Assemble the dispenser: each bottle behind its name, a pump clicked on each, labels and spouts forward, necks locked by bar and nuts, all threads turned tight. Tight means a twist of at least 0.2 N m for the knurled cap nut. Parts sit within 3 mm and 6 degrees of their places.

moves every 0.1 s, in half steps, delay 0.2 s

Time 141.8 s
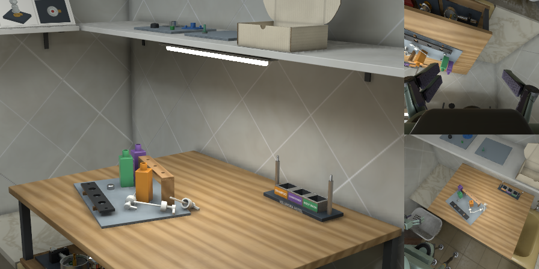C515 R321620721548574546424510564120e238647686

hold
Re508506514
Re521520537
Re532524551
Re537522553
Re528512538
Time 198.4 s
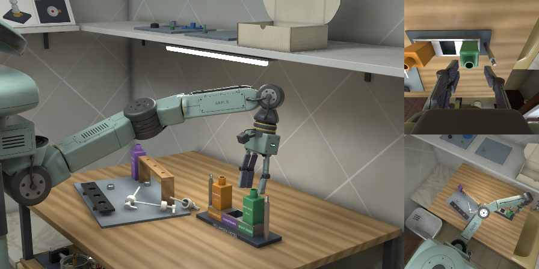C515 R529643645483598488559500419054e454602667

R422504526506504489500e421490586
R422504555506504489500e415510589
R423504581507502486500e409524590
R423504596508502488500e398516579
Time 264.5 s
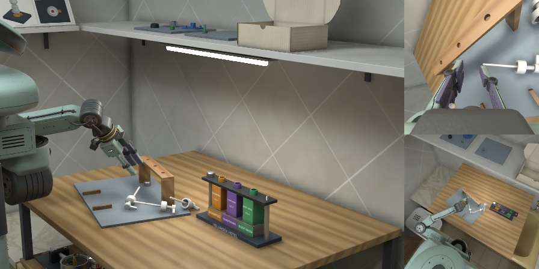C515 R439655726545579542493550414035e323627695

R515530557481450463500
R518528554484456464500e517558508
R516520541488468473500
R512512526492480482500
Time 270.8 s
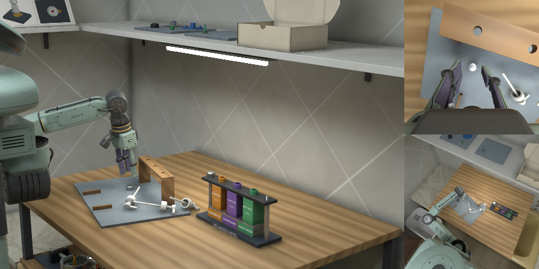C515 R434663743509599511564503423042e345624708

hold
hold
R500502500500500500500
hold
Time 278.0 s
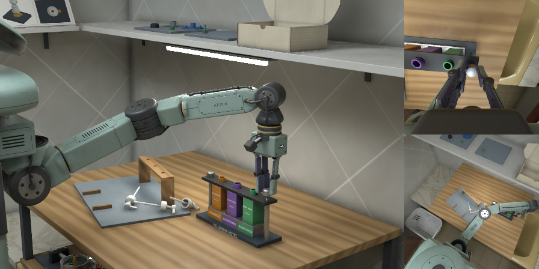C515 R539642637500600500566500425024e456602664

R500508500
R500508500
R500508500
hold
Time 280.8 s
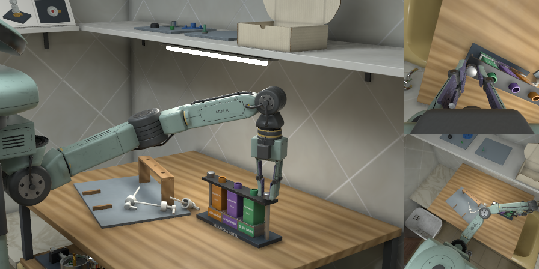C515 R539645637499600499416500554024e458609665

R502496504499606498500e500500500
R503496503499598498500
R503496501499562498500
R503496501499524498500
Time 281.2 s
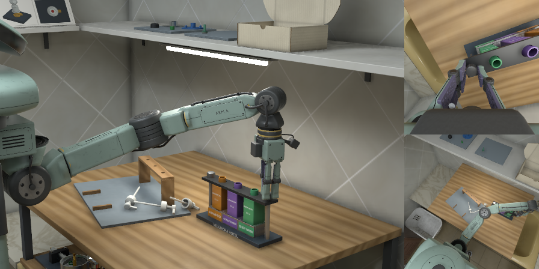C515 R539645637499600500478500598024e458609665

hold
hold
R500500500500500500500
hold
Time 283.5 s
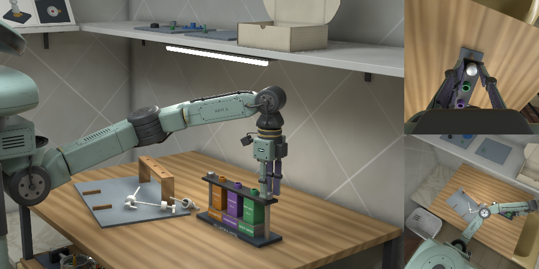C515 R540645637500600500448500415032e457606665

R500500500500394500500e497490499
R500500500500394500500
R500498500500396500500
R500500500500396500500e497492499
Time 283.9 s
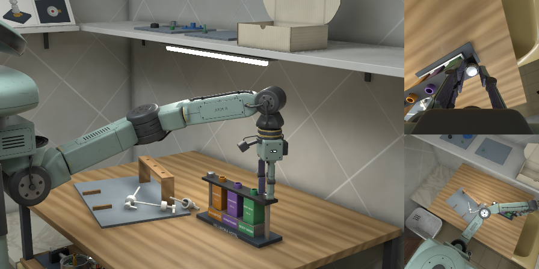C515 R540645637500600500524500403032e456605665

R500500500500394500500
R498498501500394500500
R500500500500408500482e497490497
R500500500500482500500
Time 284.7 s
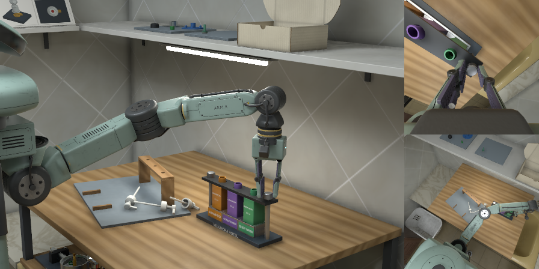C515 R540645637500600500593500462025e456603664

R498502501500608500500e503504501
R498502501500608500500
R498502501501608502500
R498502501501608502500e504508498
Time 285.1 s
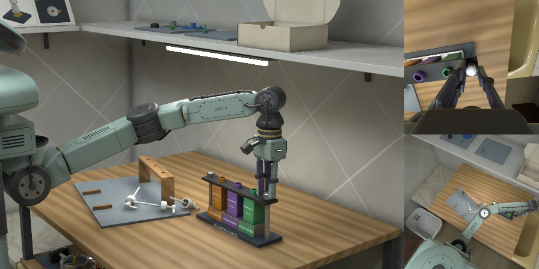C515 R540645637500600500538500407024e456605665

R498502501500608500500
R499502503500608500500
R499502503500608500500e503502501
R501502502500606500500
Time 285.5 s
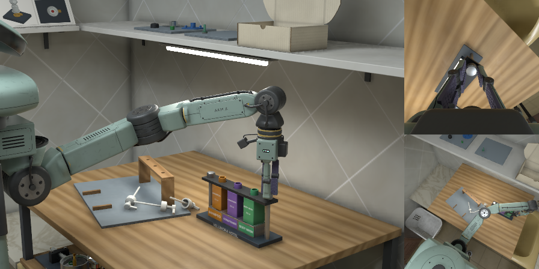C515 R540645637500600500460500408024e457606665

R501502502500606500500
R501502502500608500500e503506501
R501502502500608500500
R501502502500606500500
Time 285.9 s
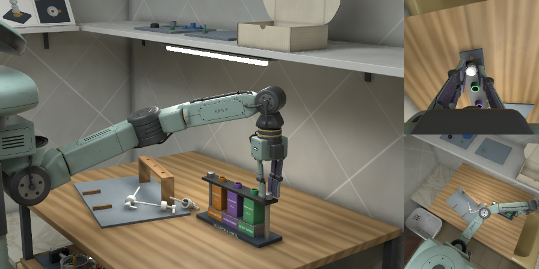C515 R540645637500600500407500464024e457608665

R501502502500606500500e502504499
R500502500500610500500
R500502500500610500500
R500502500500606500500e502500499
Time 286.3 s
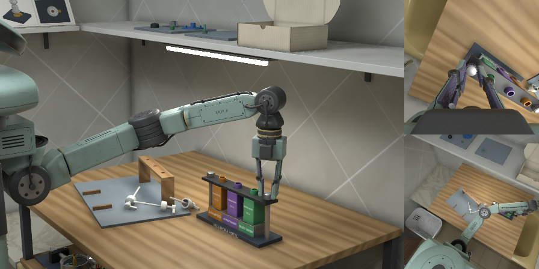C515 R540645637500600500409500541024e458609665

R500502500500608500500
R500502500500610500500
R500502500500602500500e499504503
R500502500500564500500
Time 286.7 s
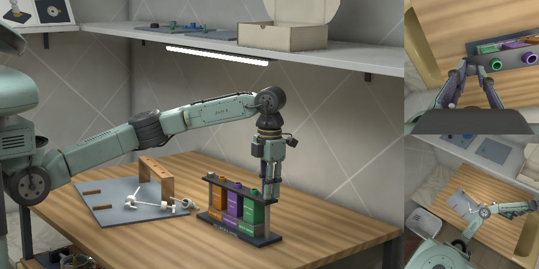C515 R540645637500600500466500594024e458609665

hold
R500502500500504500500
hold
hold
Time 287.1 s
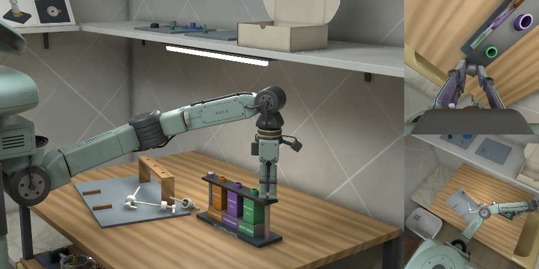C515 R540645637500600500514500599024e458610665

R500502500500456500510
R500502500500412500508
R500500500500394500500e498496501
R500498500500394500500
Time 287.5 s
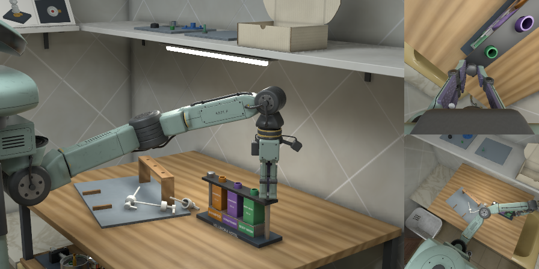C515 R540645637500600500502500600025e458610665

R500498500500390500500e497490499
R500500500500392500500
R500500500500394500500
R500500500500392500500e499492498
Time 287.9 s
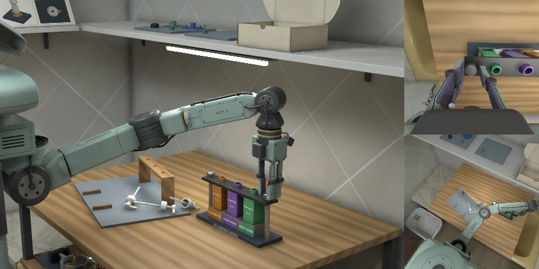C515 R540645637500600500430500572032e458609665

R500500500500394500500
R500498500500394500500
R500500500500392500500e500494500
R500502500500392500500
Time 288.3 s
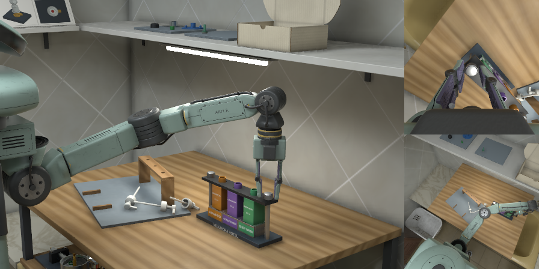C515 R540645637500600500400500501032e457608665

R500500500500392500500e497492499
R500500500500394500500
R500498500500394500500
R500500500500392500500e497492499
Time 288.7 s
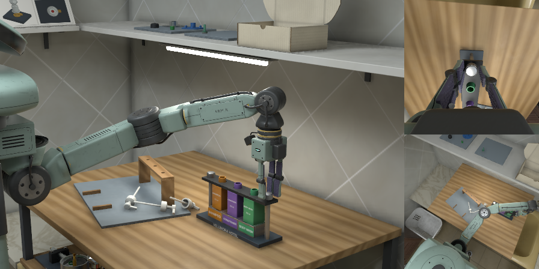C515 R540645637500600500429500429032e457607665

R500500500500390500500
R500500500500392500500e497490499
R500500500500392500500
R500500500500394500500
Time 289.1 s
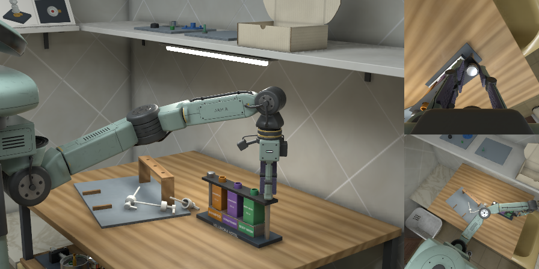C515 R540645637500600500500500400032e456606665

R500500500500392500500e497490499
R500500500500390500500
R500498500500392500500
R500500500500408500482e497492499
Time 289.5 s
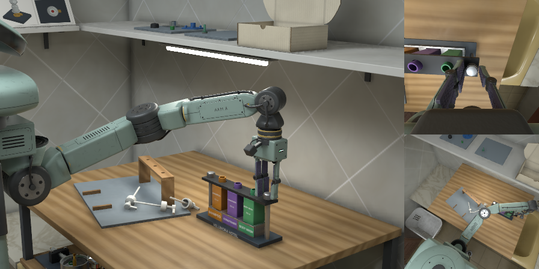C515 R540645637500600500572500430032e456604665

R500502500500482500500
R500500500500562500500
R500500500498600501500e501508502
R498500501498608501500
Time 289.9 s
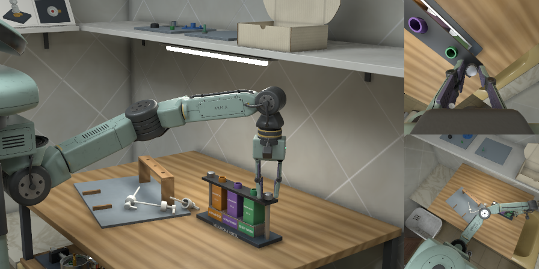C515 R540645637500600500597500477027e456603664

R498500501500610500500
R498500501500608500500e501506502
R498500501500606500500
R498500501500610500500
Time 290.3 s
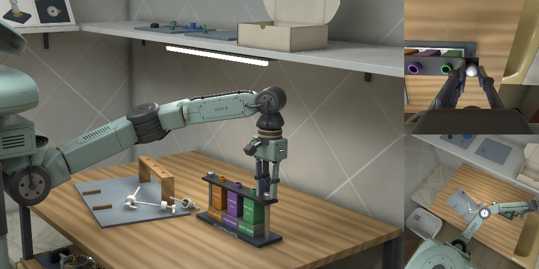C515 R540645637500600500554500416024e456605665

R498500501500608500500e501504502
R498500501500606500500
R498500501500606500500
R498500501500610500500e501506502
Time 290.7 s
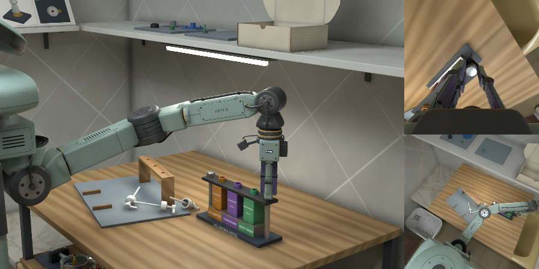C515 R540645637500600500477500403024e457606665

R499500503500608500500
R499500503500610500500e501502502
R499500503500608500500
R499500503500608500500
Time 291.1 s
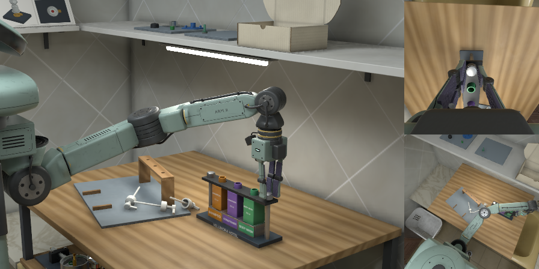C515 R540645637500600500415500447024e457608665

R501500502500606500500e502504499
R501500502500608500500
R501500502500608500500
R501500502500608500500e500502500
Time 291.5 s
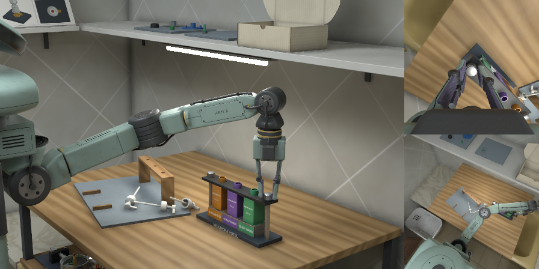C515 R540645637500600500403500524024e457609665

R501500502500608500500
R501500502500608500500
R501500502500608500500e502502499
R500500500500600500500
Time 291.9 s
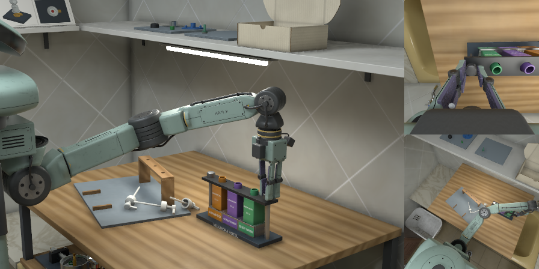C515 R540645637500600500449500586024e458610665

R500500500500564500500
R500500500500526500500
hold
hold
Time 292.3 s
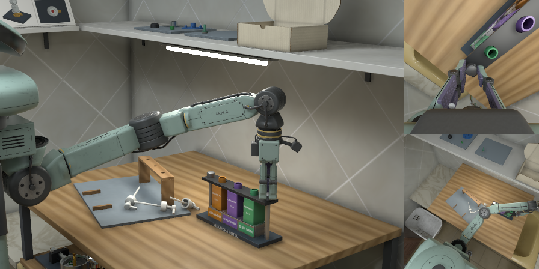C515 R540645637500600500513500599024e458611665

R500500500500454500510e500494500
R500500500500410500508
R500500500500396500500
R500502500500394500500e501492497
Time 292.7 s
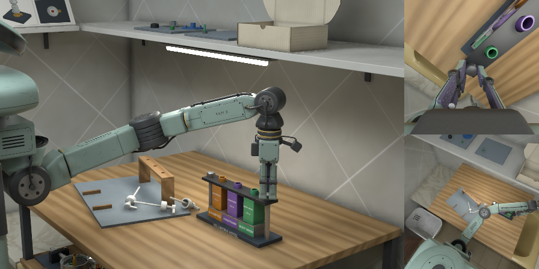C515 R540645637500600500502500600024e458610665

R500500500500390500500
R500498500500390500500
R500500500500394500500e500494500
R500502500500392500500
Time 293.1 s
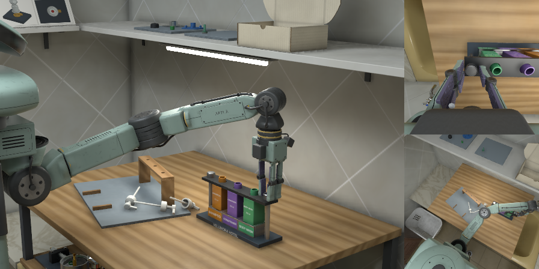C515 R540645637500600500431500572032e457609665

R500500500500392500500
R500500500500392500500e499494498
R500500500500392500500
R500498500500392500500e497490499
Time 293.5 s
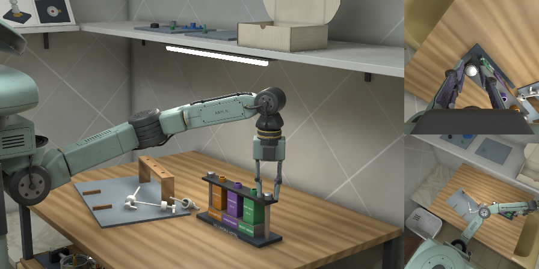C515 R540645637500600500400500502032e457609665

R500500500500392500500
R500500500500392500500
R500500500500390500500e497494499
R500500500500390500500
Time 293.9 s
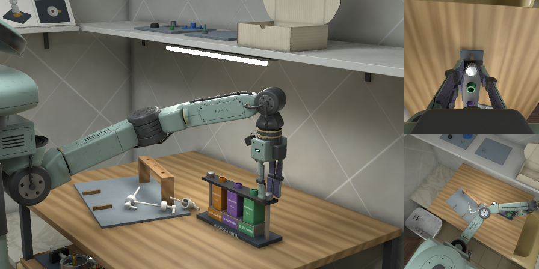C515 R540645637500600500428500430032e457607665

R500498500500390500500e497490497
R500500500500392500500
R500500500500392500500e497492499
R500500500500392500500
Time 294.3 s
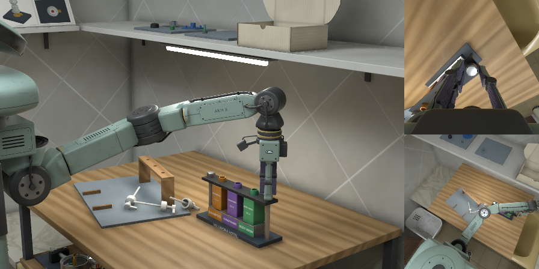C515 R540645637500600500500500400032e456606665

R500500500500392500500e497490499
R500500500500390500500
R500500500500392500500
R500500500500406500482e497492499
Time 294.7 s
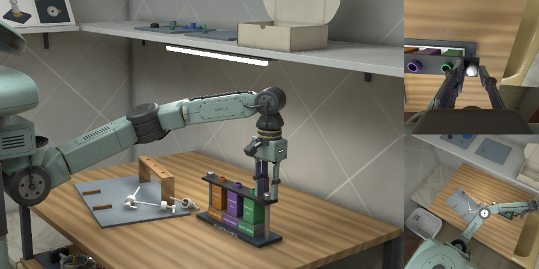C515 R540645637500600500572500430032e456604665

R500500500500482500500
R500500500500562500500
R498500501498600501500e501508502
R498500501498608501500
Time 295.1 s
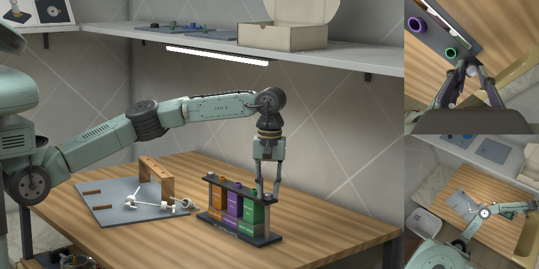C515 R540645637500600500597500477025e456603664

R498500501500608500500
R498500501500608500500e501504502
R498500501500610500500
R498500501500608500500
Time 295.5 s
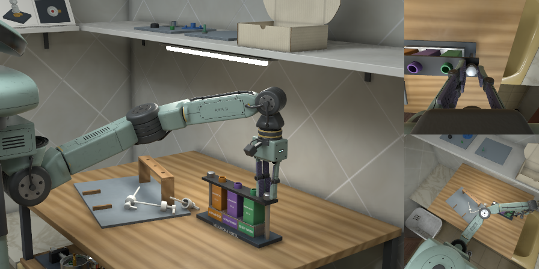C515 R540645637500600500555500417024e456605665

R498500501500610500500e501504502
R498500501500610500500
R499500503500610500500
R499500503500606500500e501506502
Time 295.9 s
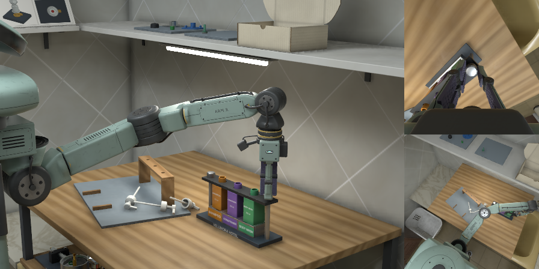C515 R540645637500600500479500402024e457606665

R499500503500606500500
R499500503500606500500
R501500502500610500500e501504502
R501500502500608500500
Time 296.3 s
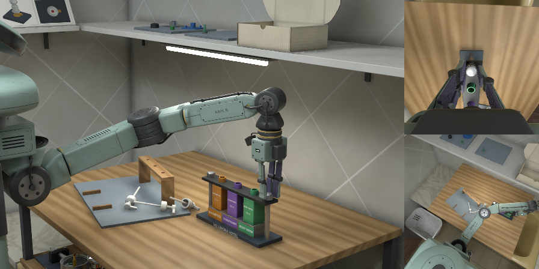C515 R540645637500600500415500447024e457608665

R501500502500606500500
R501500502500608500500e502504499
R501502502500608500500
R501502502500608500500e502502499
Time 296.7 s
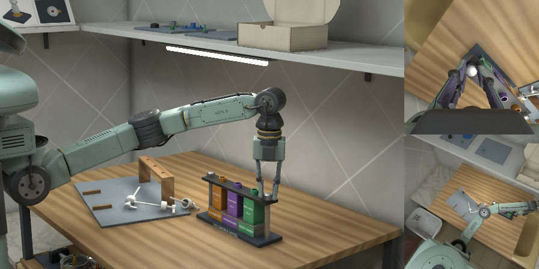C515 R540645637500600500403500524024e458609665

R501502502500608500500
R500502500500608500500e502502499
R500502500500610500500
R500502500500600500500
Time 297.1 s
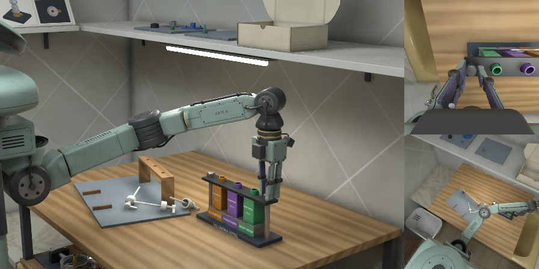C515 R540646637500600500448500586024e458610665

R500502500500566500500
hold
R500500500500504500500
hold
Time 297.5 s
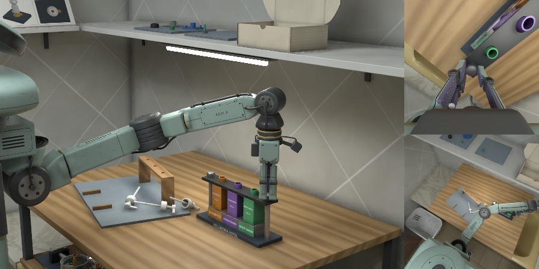C515 R540646637500600500513500599024e458611665

hold
R500500500500456500510e500494500
R500500500500412500508
R500500500500392500500e498492501
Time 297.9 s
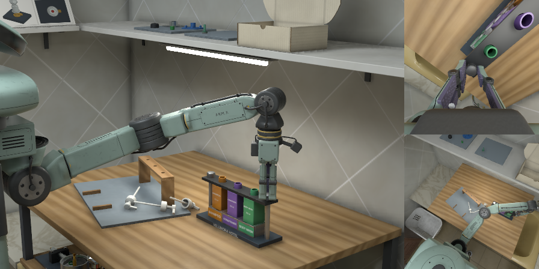C515 R540646637500600500515500599024e458611665

R500502500500392500500
R500500500500392500500e499492498
R500500500500392500500
R500500500500390500500
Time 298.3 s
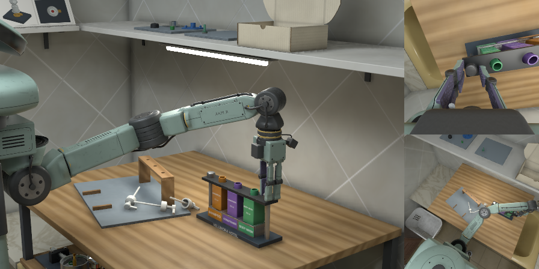C515 R540646637500600500447500585032e458610666

R500500500500392500500e501492497
R500500500500390500500
R500498500500394500500
R500500500500390500500e498494501
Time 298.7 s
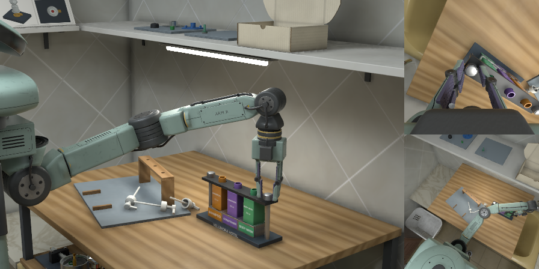C515 R540646637500600500402500521032e457609665

R500500500500392500500
R500500500500392500500e497492499
R500502500500392500500
R500500500500392500500
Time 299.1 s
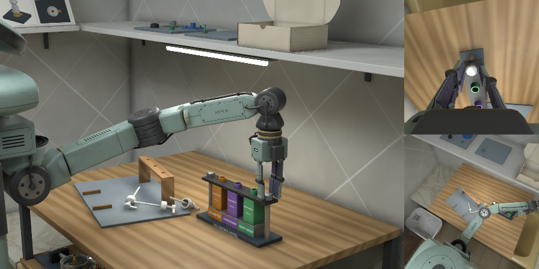C515 R540645637500600500416500445032e457608665

R500498500500392500500e497492499
R500500500500390500500
R500500500500390500500e497490499
R500500500500392500500
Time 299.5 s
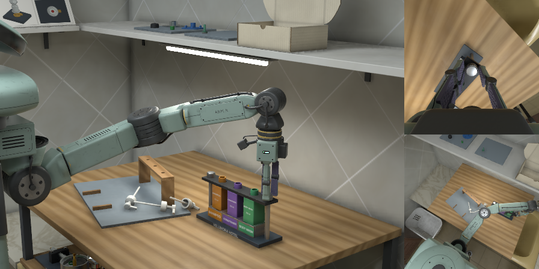C515 R540646637500600500480500402032e457607665

R500500500500392500500e497490499
R500500500500394500500
R500500500500392500500
R500500500500392500500e497490499
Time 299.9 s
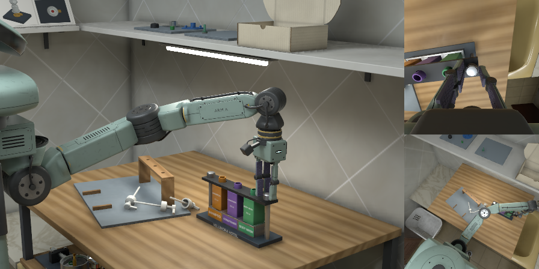C515 R540646637500600500556500417032e456605665

R500500500500406500482
R500498500500478500500
R500500500500560500500
R500502500500602500500e501506502
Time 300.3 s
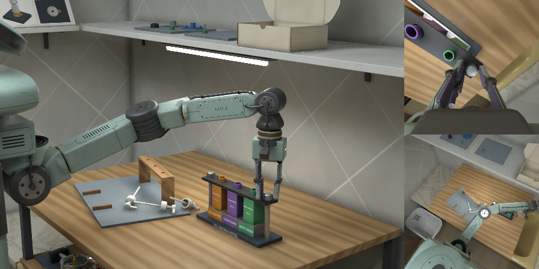C515 R540646637500600500598500479031e456603665

R498502501500608500500
R498502501500610500500
R498502501498608501500e501506502
R498502501498608501500
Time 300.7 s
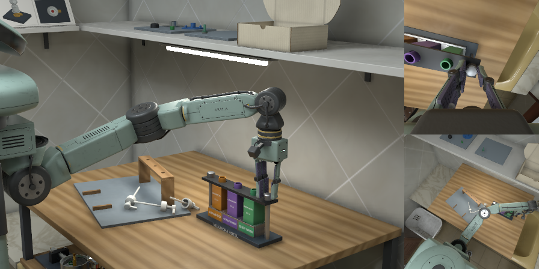C515 R540646637500600500570500428024e456605665

R498502501500610500500
R498502501500610500500e502508504
R498502501500610500500
R498502501500608500500e501504502
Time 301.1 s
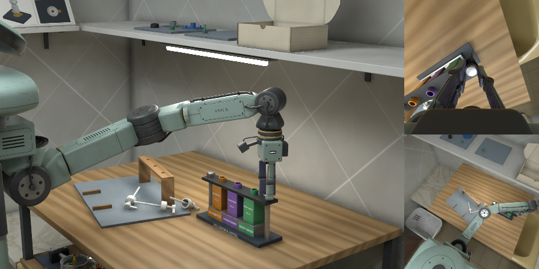C515 R540646637500600500499500400024e457607665

R498502501500608500500
R499502503500608500500
R499502503500610500500e501504502
R499502503500608500500
